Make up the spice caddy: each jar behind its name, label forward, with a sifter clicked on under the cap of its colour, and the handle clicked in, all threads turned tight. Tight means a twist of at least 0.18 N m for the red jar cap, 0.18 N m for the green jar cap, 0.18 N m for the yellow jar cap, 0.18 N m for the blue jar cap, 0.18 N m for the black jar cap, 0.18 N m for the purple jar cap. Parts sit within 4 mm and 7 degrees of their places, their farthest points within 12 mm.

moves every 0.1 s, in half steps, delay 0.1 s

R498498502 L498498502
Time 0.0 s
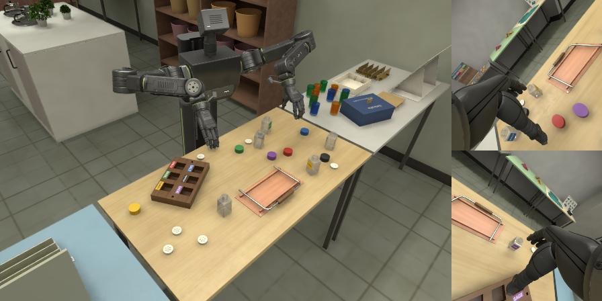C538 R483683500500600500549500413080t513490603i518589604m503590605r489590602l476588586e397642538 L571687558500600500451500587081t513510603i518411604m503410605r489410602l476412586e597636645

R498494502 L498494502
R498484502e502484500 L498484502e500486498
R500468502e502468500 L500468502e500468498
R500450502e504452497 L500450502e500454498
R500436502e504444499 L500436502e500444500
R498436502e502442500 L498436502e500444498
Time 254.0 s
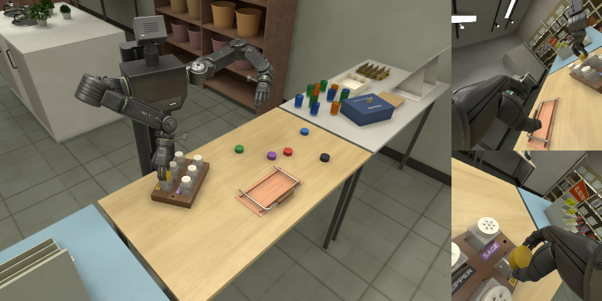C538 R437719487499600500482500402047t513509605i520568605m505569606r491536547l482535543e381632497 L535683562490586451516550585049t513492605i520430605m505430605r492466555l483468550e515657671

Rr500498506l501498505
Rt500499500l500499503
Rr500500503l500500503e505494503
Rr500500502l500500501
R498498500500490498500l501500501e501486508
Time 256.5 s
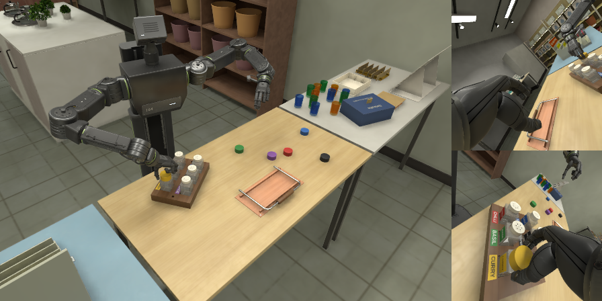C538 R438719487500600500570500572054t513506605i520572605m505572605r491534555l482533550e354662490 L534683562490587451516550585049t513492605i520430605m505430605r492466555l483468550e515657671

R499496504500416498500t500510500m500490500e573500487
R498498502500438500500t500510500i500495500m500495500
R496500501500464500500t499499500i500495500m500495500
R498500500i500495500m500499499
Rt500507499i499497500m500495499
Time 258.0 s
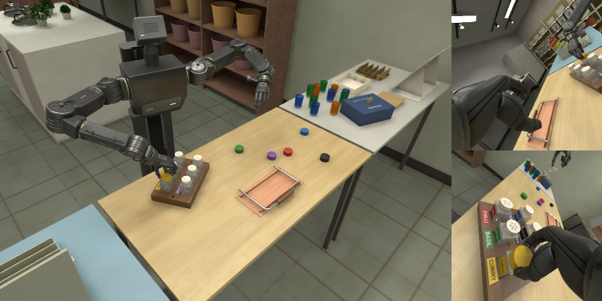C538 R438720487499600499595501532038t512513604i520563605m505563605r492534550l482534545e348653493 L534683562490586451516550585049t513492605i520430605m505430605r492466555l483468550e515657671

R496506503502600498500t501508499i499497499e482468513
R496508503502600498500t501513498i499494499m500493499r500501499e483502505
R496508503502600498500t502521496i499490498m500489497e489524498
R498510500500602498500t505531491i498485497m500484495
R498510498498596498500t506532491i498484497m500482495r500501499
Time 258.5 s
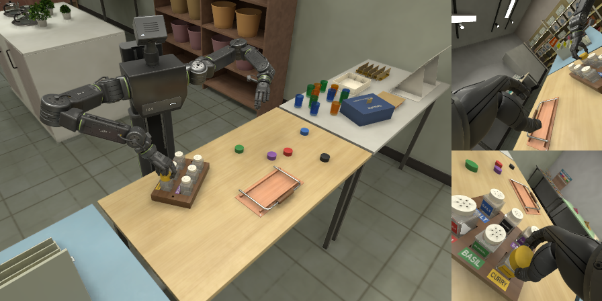C538 R438720487499600500594501465037t510514604i520563605m505563605r492535548l482534544e345652494 L535683562490586451516550585049t513492605i520430605m505430605r492466555l483468550e515657671

R498508498498584498500l500501499
R498508498500560498500t506530492m499483495
R498508500500536500500t506527493i499487498m499486496
R498508500t505523495i499490498m500488497
Rt504519497i499492499m500491498
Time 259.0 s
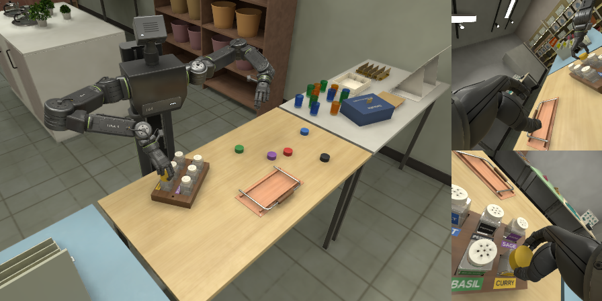C538 R438720487501600500573499431037t512513604i520563605m505562605r492536547l482535543e348654492 L534683562490586451516550585049t513492605i520430605m505430605r492466555l483468550e515657671

Rt504516497i499493499m500492498
Rt504514498i499494499m500493498
Rt504513498m500493499
Rt504518497i499492499m500491498
R498508500500506502500t504526494i499488497m500487496
R496508501500528502500t505528493i499486497m500486496
R496508501500554502500e543502489
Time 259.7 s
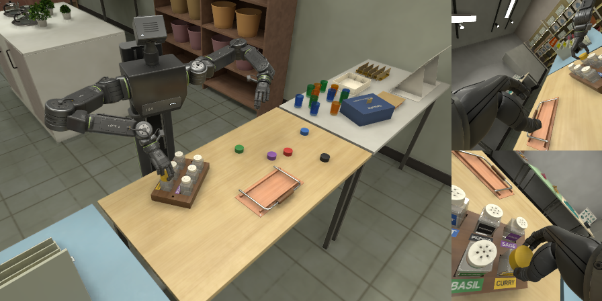C538 R438720487500600500570499428037t512513604i520563605m505562605r492536547l482535543e349654492 L534683562490586451516550585049t513492605i520430605m505430605r492466555l483468550e515657671

R496508503500574502500t505528493e565488487
R498508502500580500500t504527493i498487497e580466490
R498508502500562500500t504525494i498488498m500487497e568468494
Rt504524495i498489498m500488497
Rt504522495
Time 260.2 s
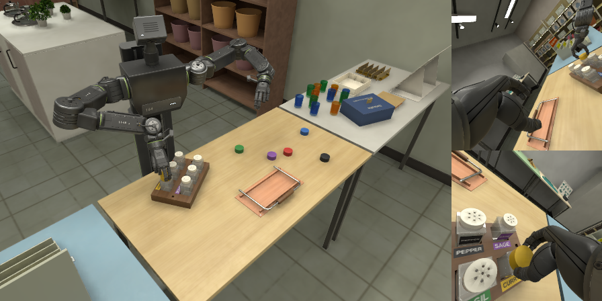C538 R438720487501600500535499406037t512513604i520563605m504563605r492536547l482535543e360649491 L535683562490586451516550585049t513492605i520430605m505430605r492466555l483468550e515657671

Rt504521496i499490498m500489497
Rt504519496
Rt504519497m501490498
Rt503519497
Rt503520496m500489497
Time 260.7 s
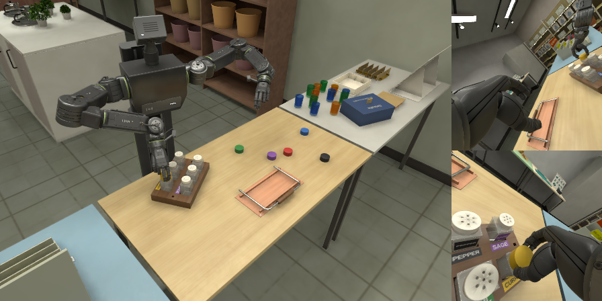C538 R438720487501600500531499405037t513513604i520563605m505563605r492536547l482535543e361649491 L534683562490586451516550585049t513492605i520430605m505430605r492466555l483468550e515657671

R498508502500512502500e518496499
R498508502500532502500t503522496e543476503
R498508502500550502500t503524495i499488498m500488497e570458508
R496508503500562502500t504525494m500487496e584448514
R496508501500554502500e571456514
R496508501500538502500e550474510
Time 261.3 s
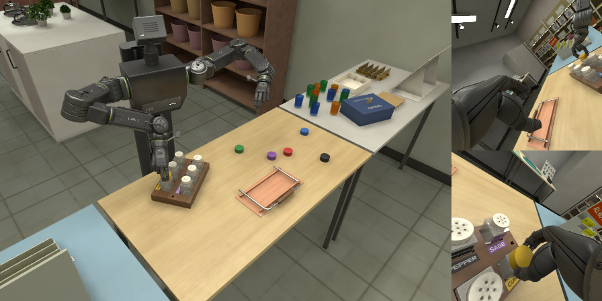C538 R438720487501600499506499400037t512513604i520563605m504563605r492536547l482535543e372641493 L534683562490586451516550585049t513492605i520430605m505430605r492466555l483468550e515657671

Rt504524495
hold
Rt505523495i498489498m500488497
Rt505521496m500489497
Rt505520496i498490498
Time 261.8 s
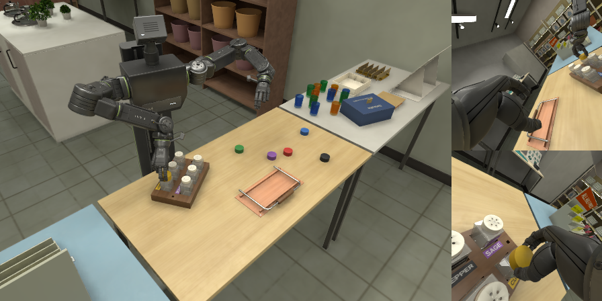C538 R438720487501600499494499400037t512513604i520563605m504563605r492536547l482535543e375639493 L535683562490586451516550585049t513492605i520430605m505430605r492466555l483468550e515657671

hold
Rt503515498i499493499m500492499
R498504502t501505500i500498500m500497500e509496503
R498500502t500499500i500501500m500501500e507488505
R498496502t500499500i500501500m500501500e510482508
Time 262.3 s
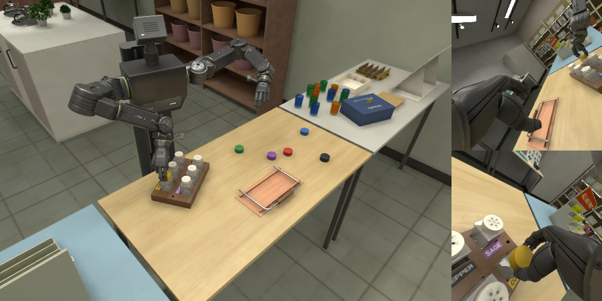C538 R438720487501600499494499400039t512512604i520564605m504563605r492536547l482535543e375639494 L535683562490586451516550585049t513492605i520430605m505430605r492466555l483468550e515657671

R496494503502496502500t500499500i500502500m500502500e508476511
R496494501500480502500t500498500i500502500m500502500e498472513
R498496500500460502500t501495500i500506500m500505500r500499501l500499501
R498496500500434500500t501495500i500506500m500507500r500499504l500500502
R498498502502412500500m501505500r500499503l500499503e407536488
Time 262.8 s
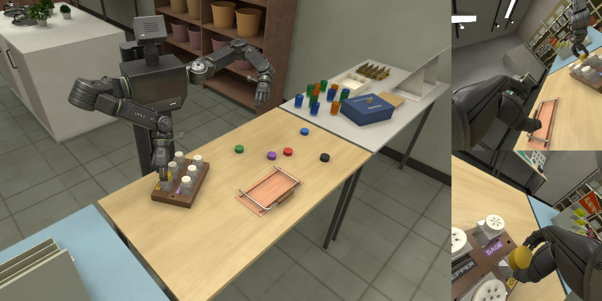C538 R438720487500600500507500400048t512508604i520569605m504568605r492535548l481535544e373635495 L535683562490586451516550585049t513492605i520430605m505430605r492466555l483468550e515657671

R498498502500396500500t500499500l501498503e377570481
R496500501500390498500i500501500r500498503l501498504e374580487
R496500499500388498500m500501500l500500502e386576497
R498498498500388498500r500499503l500500502e408556506
R498498500500388498500e430544508
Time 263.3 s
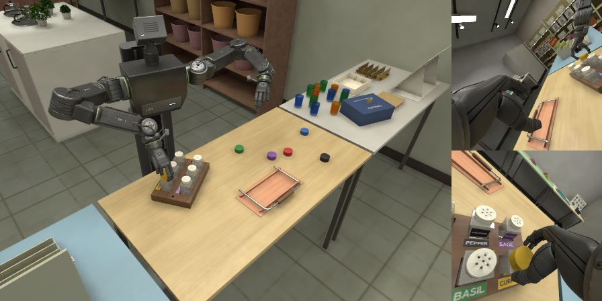C538 R438720487499600501571502429053t512506604i520572605m505572605r492533553l482533548e351647493 L534683562490586451516550585049t513492605i520430605m505430605r492466555l483468550e515657671

R498498498499392496500t500503500i500497500m500497500r500501502l501499502e450534507
R500496498499404494500t500509500i500495500m500491500
R501496496499422494500t500505500i500495500m500495500
R502496498499450496500t500505500i500495500m500495500
Rt500499500i500495500m500496500
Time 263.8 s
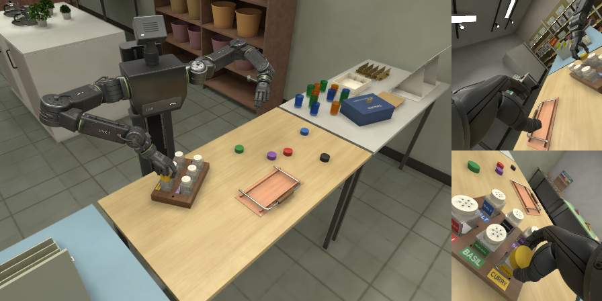C538 R438720487500600500599500488042t512512604i520567605m505566605r492534555l482532550e344652494 L534683562490586451516550585049t513492605i520430605m505430605r492466555l483468550e515657671

Rt500506500i500497500m500497500
R498500502500502500500t501524495i499490498m500490497r500500498l500500498
R496506501500526500500t503539486i498483496m500484494
R496512501500554502500t504541483i498480495m499481493r500500497
R496512501500574500500t503539485i498479495m499479493l501500498
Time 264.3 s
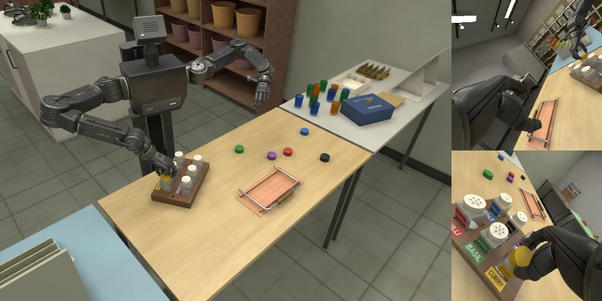C538 R438720487500600500599500488036t513515604i520564605m505564605r492534554l482532549e344651494 L534683562490586451516550585049t513492605i520430605m505430605r492466555l483468550e515656671

R498512500500582500500t504534488i498481496m499481494r500500498
R499510496500562498500t505528492i498486497m500484496r500500498l501500498
R497510496500538498500t507521495i498491498m500488497r500500498l500500498
Rt509516497i498495499m499491498r500500498l500500498
Rt510513499i498497500m499493499r500500498l500500498
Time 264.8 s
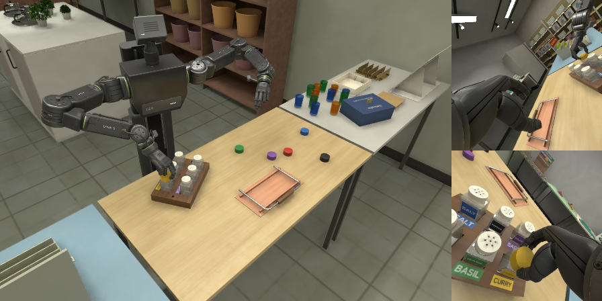C538 R438720488501600500587499450036t507514604i521561605m506564605r492533550l483533546e346652494 L535683562490586451516550585049t513492605i520430605m505430605r492466555l483468550e516657670

Rt510510499i498498500m499494499r500501498l500501498
Rt509509499m499495499l500501499
Rt510515498i498495499m499493499
Rt510521496i498492499m499490498r499501499l500501500
R496508499500514502500t511531491i498487497m499485496
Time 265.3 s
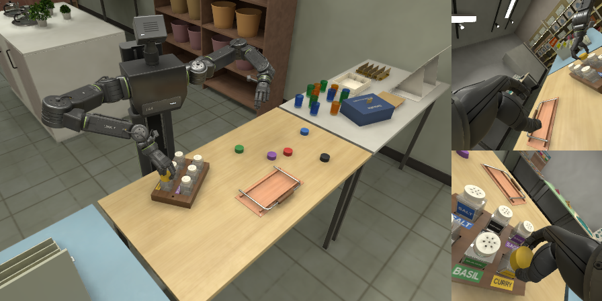C538 R438720487501600500586499449037t509513604i520562605m506564605r492534548l482534544e346652493 L535683562490586451516550585049t513492605i520430605m505430605r492466555l483468550e516657670

R498508500500534502500t511533490i498486497m499484496
R498508500500542500500t510532491r500501499l500501499
R498508500500534500500t511529492i497487497m499485496
Rt511526493i497489498m499487497
Rt512521496i498492499m499490498
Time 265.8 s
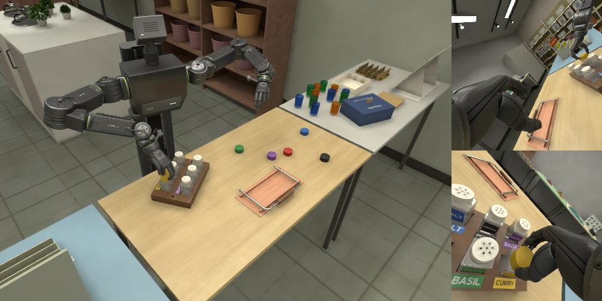C538 R438720487500600499576499435036t509514604i520561605m506564605r492536547l482535543e348653492 L535683562490586451516550585049t513492605i520430605m505430605r492466555l483468550e516657670

Rt512517497i498494499m499492498
Rt510514498i498496499m499493498
Rt509512499m499494499
Rt510513499m498493499
R496508499500506500500t511520496i498493499m498490498
R496508499502524500500t512528493i498489498m499486497e520498497
R496508499502542500500t512530492i498488498m499486496
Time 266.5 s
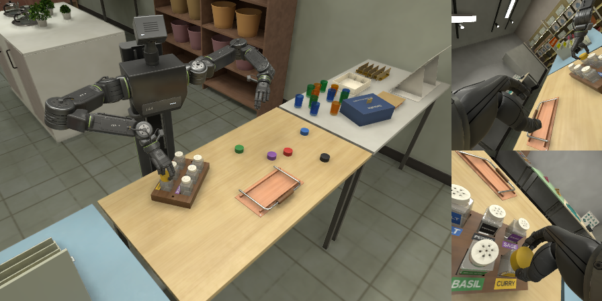C538 R438720488500600499573499432037t509514604i520562605m505564605r492536547l482535543e349653492 L535683562490586451516550585049t513492605i520430605m505430605r492466555l483468550e516657670

R496508499500540500500t513529492m499485496
R496508499500528502500t515528493i497489498
Rt518525494i497492498m499487497
Rt517520496i497494499m499490498
Rt515515498i498497499m498492498
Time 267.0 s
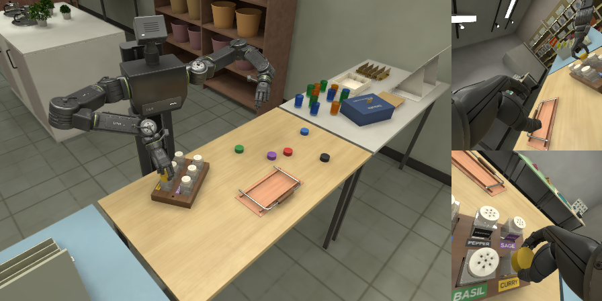C538 R439720488500600499562500422036t505514604i521561605m506565605r492536547l482535543e353652492 L535683562490586451516550585049t513492605i520430605m505430605r492466555l483468550e515657671

Rt513511499i498498500m498493499
Rt512509500i498499500m498494499
Rt513510500m499493499
R493506497t507505500i499499500m499496500
R493502497t500501500i500499500m500499500
R493498495t500499500i500501500m500501500
R491494495t500499500i500502500m500502500
Rt501498500i499503500m500502500
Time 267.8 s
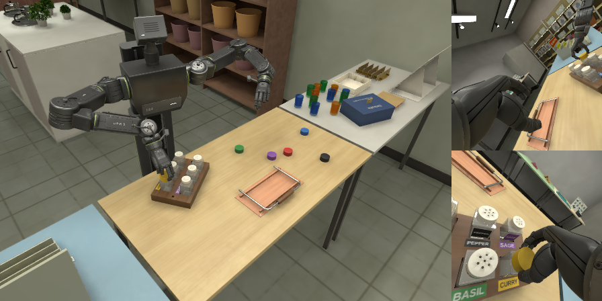C538 R438720487500600500561500421040t504512604i521562605m506568605r492536547l482535543e352652492 L535683562490586451516550585049t513492605i520430605m505430605r492466555l483468550e515657671

R494494499t501497500i500503500m500502500
Rt504492500i499510500m499508500r500500502l500499503
Rt506494501m499508500r500499503
Rt506496501m499504500r500498506l500498505
Rt504499500m500499500
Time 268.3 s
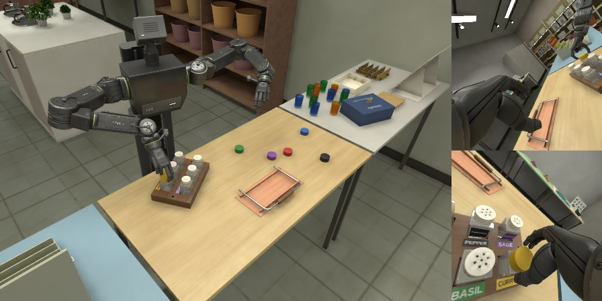C538 R438719487500600500560500420056t509505604i520573605m505576605r492534550l482534546e352652492 L535683562490586451516550585049t513492605i520430605m505430605r492466555l483468550e515657671

Rt503501500m500497500r500500503l500500502
Rr500500502l501500501
R498498502r500500502l501500501 Lt500503500i500496500m500497500
R498488502 L500494500502500500500t500505500i500494500m500495500
R498474502l500500501 L504494497504500499500
R498446500l500500501 L511508492510498498500
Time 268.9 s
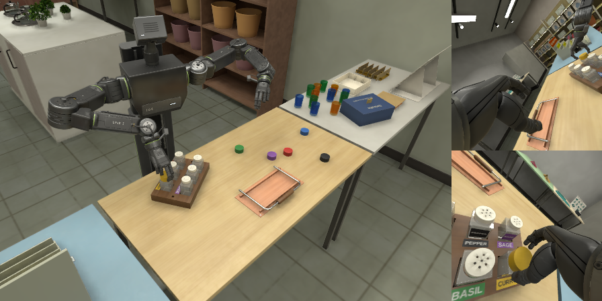C538 R438717487500600500560500420054t512506604i520573605m505573605r492534555l482533549e352651492 L535683562490587452516549586058t513496605i520425606m505426605r492466555l483468550e516657670

R496422501 L520534484516498497500
R492398499500498498500e475452521 L530568476523498494500
R484384499497494496500e460452527 L541596469531496493500
R462380494493484493500e428464539 L550618463537496492500
R437380491488472490500 L554630458541494491500
